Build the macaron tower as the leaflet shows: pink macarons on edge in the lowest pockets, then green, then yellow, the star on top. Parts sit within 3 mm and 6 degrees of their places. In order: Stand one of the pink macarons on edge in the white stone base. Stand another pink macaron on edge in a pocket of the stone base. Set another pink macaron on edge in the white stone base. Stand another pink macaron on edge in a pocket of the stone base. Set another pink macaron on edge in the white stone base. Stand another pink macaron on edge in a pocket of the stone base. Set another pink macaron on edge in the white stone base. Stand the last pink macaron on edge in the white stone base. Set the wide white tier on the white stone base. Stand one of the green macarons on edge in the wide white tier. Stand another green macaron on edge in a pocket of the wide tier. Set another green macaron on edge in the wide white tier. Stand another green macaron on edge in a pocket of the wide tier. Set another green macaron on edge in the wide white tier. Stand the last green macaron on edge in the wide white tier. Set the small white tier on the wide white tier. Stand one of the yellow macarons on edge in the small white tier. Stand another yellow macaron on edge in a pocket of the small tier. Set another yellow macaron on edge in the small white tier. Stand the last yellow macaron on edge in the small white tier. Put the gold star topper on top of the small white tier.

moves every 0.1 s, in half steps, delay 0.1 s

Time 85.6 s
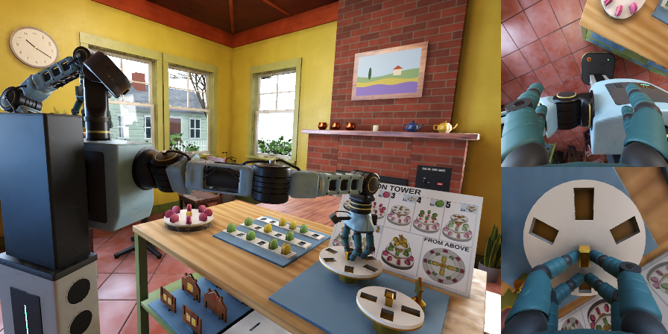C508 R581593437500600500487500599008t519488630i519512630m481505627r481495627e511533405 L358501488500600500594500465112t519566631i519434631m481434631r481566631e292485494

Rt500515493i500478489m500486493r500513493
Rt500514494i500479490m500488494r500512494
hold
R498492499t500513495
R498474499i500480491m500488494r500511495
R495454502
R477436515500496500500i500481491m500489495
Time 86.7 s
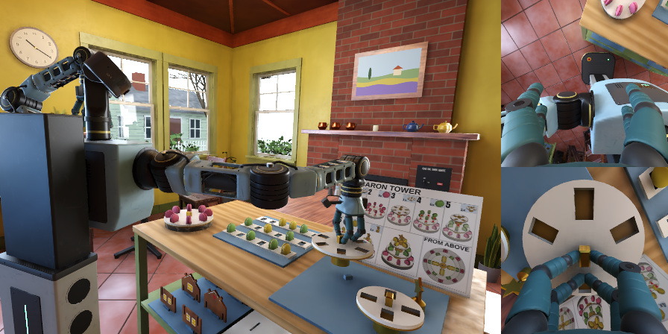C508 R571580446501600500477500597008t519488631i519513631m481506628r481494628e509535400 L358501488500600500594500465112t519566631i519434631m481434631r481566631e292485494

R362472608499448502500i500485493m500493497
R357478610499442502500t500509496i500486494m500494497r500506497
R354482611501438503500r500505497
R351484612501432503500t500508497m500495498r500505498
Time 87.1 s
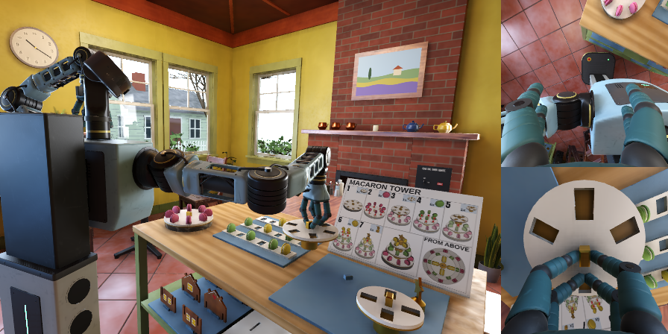C508 R548576464502600499448501585009t519488631i519513631m481506628r481494628e509535400 L358501488500600500594500465112t519566631i519434631m481434631r481566631e292485494

R351488612500428504500i500487495
R350490611500424504500
R348490610500422504500
R346490609500420504500r500505498e516450586
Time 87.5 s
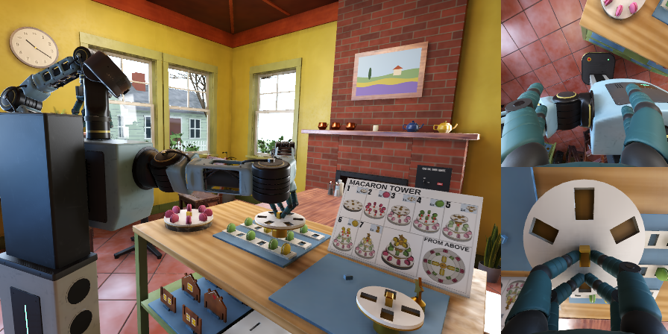C508 R524575483501600499417502556009t519488631i519513631m481506628r481494628e512530409 L358501488500600500594500465112t519566631i519434631m481434631r481566631e292485494

R344490608500420504500m500495498r500504498e513444600
R345488607501418503500i500487495m500496498e504436614
R346490605501418503500t500507497i500488495e494438626
R345490602501418503500e481442633
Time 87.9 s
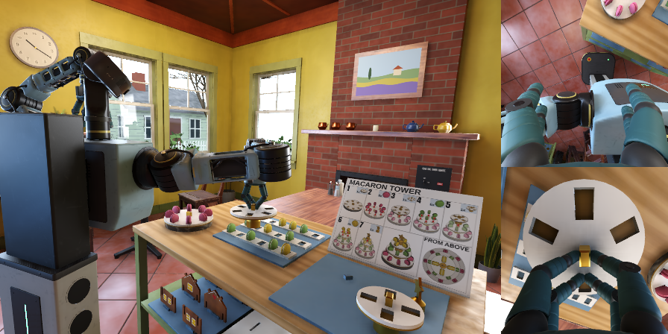C508 R499573502501600499401501512009t519488631i519513631m481506628r481493628e514520427 L358501488500600500594500465112t519566631i519434631m481434631r481566631e292485493

R345490602501420503500e468448638
R346490600501422503500e454458643
R347490599501424503500e441466643
R347490599501426503500e428474638
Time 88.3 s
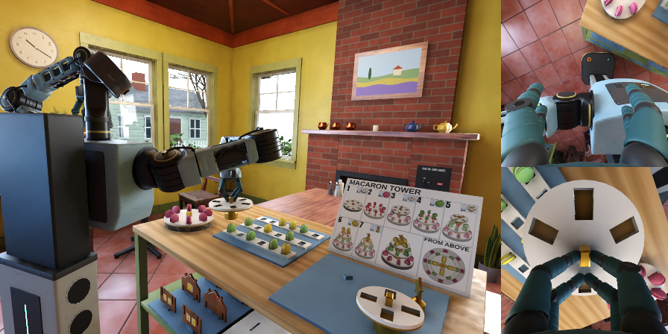C508 R474572519501600499405501468009t519488631i519513631m481506628r481494628e507512451 L358501488500600500594500465112t519566631i519434631m481434631r481566631e292485493

R348492597501430503500
R348494597501434503500
R350496596501438503500
R356498594503446504500
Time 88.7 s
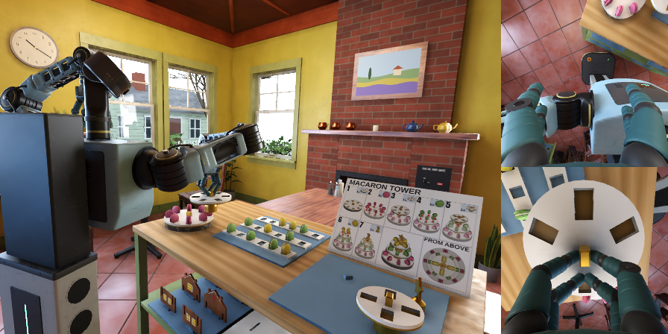C508 R450571536501600499425500434009t519488631i519513631m481506628r481494628e491510473 L358501488500600500594500465112t519566631i519434631m481434631r481566631e292485493

R364500587504452502500
R383508574504462502500i500487494
R409516558502472501500
R442526536502484501500
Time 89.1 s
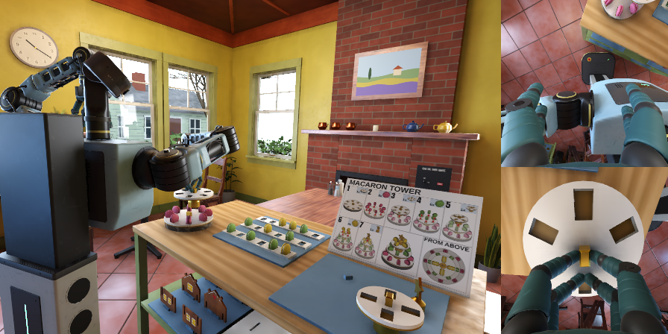C508 R429572549500600499443499418009t519488631i519513631m481506628r481494628e473513487 L357502488500600500594500465112t519566631i519434631m481434631r481566631e292485493

R471532517
R488526505t500508497i500487494m500495498r500505498
hold
hold
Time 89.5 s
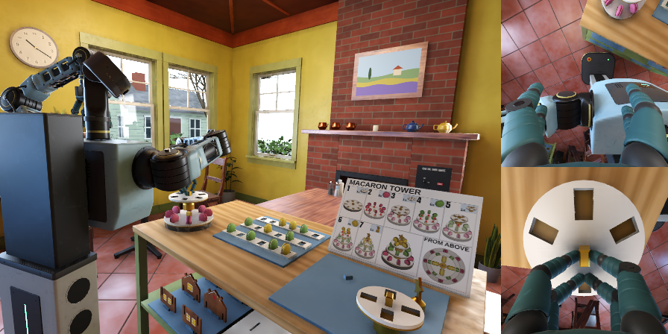C508 R426577552500600499445499416009t519488631i519513631m481506628r481494628e469516489 L357502488500600500594500465112t519566631i519434631m481434631r481566631e292485493

hold
hold
hold
hold
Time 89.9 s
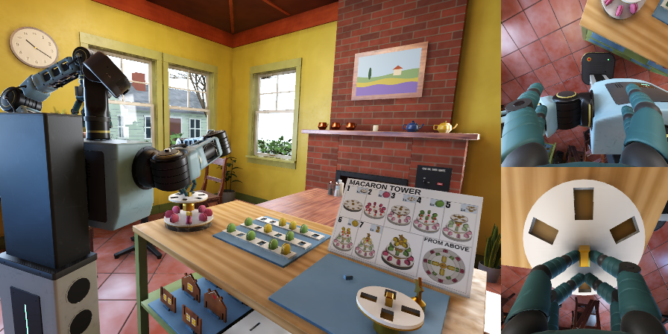C508 R425577552500600500445500416009t519488631i519513631m481506628r481494628e469516489 L357502488500600500594500465112t519566631i519434631m481434631r481566631e292485493

hold
R504496495
hold
hold
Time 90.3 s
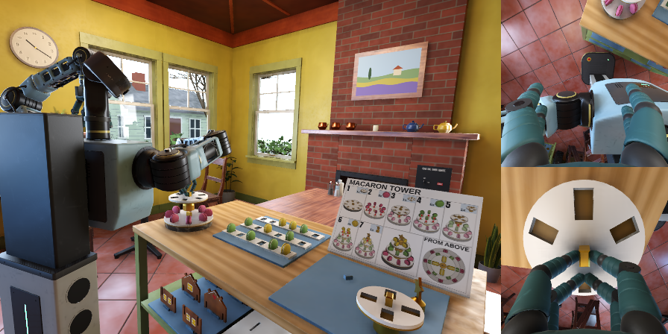C508 R426577552500600500445500416009t519488631i519513631m481506628r481494628e469516489 L357502488500600500594500465112t519566631i519434631m481434631r481566631e292485493

hold
R502498496
hold
hold
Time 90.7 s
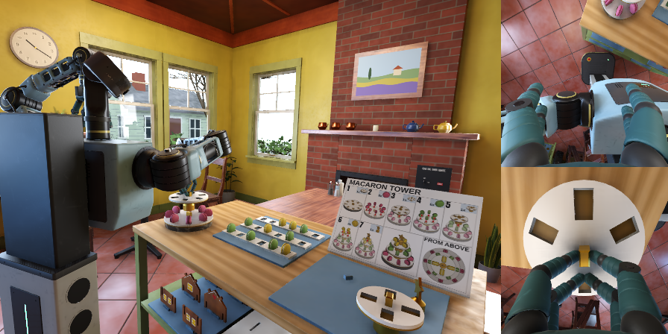C508 R426577552500600500445500416009t519488631i519513631m481506628r481494628e469516489 L357502488500600500594500465112t519566631i519434631m481434631r481566631e292485493

R502498496
R502500496
R502504496
R502506496
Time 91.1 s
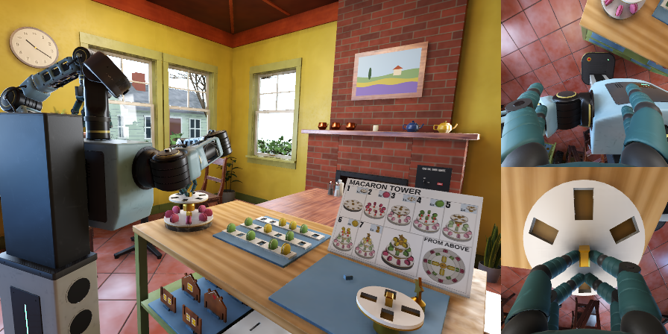C508 R426578552500600500445500416009t519488631i519513631m481506628r481494628e469516489 L357502488500600500594500465112t519566631i519434631m481434631r481566631e292485493

R502508496
R502510496
R502510496
R501510498
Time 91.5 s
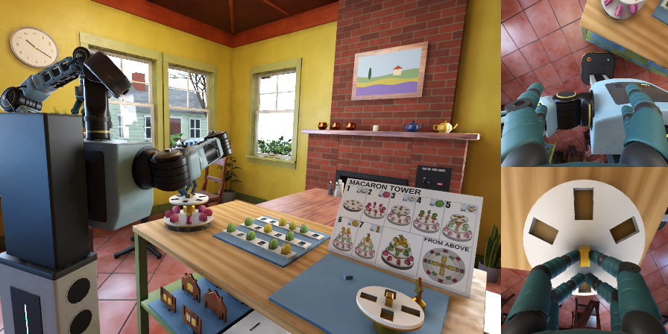C508 R426580552500600500445500416009t519488631i519513631m481506628r481494628e470517489 L357502488500600500594500465112t519566631i519434631m481434631r481566631e292485493

R501510498
R501510498
R502512496
R500510496
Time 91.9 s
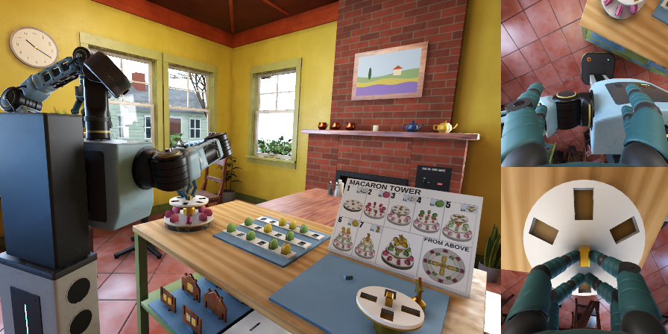C508 R426582552500600500445500416009t519488631i519513631m481506628r481494628e469518489 L357502488500600500594500465112t519566631i519434631m481434631r481566631e292485493

R502510496
R502510496
R501510498
R501510498
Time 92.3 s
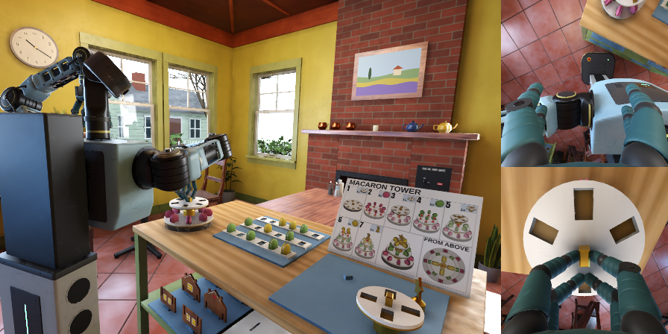C508 R426584552500600500445500416009t519488631i519513631m481506628r481494628e470519489 L357502488500600500594500465112t519566631i519434631m481434631r481566631e292485493

R501508498
hold
R500500496
hold
